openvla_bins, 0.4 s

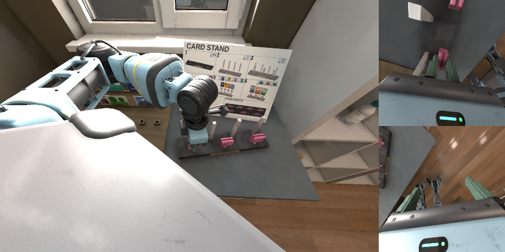R 362 154 128, 0 58 81, 78 51 -36, 110. L 18 58 446, 0 59 81, 13 80 -59, 19. Base. Head 38 54. Camera 481, 0 -59 -81

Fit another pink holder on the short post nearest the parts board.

128 128 128 128 128 128 255 128 133 135 128 128 128 1 128 128 128 128 128
